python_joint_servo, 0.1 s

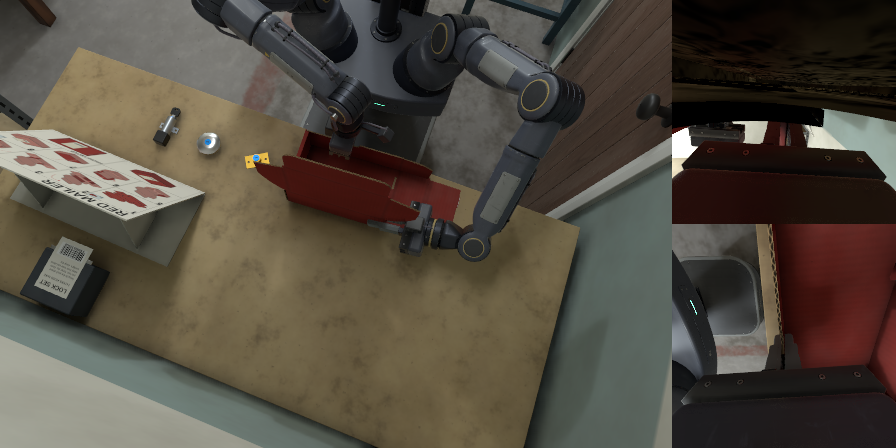R joints -6 48 52 93 -49 80 -21, 402 39 34, 0 -1 -100, 100 7 0, 3. L joints 30 46 16 80 46 77 56, 543 162 44, 7 -97 -21, 100 7 0, 9. Torso joints 343. Base. Camera 836 177 1049, -24 -9 -97, -36 93 1
right.servo_j([-0.100, 0.843, 0.915, 1.622, -0.862, 1.398, -0.367])
right.gripper.move(0.003)
left.servo_j([0.519, 0.803, 0.282, 1.397, 0.804, 1.337, 0.979])
left.gripper.move(0.009)
torso.move(0.343)
base.move(0.000, 0.000, 0.000)

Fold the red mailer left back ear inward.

right.servo_j([-0.100, 0.849, 0.912, 1.625, -0.867, 1.392, -0.369])
right.gripper.move(0.000)
left.servo_j([0.518, 0.804, 0.282, 1.396, 0.805, 1.336, 0.981])
left.gripper.move(0.013)
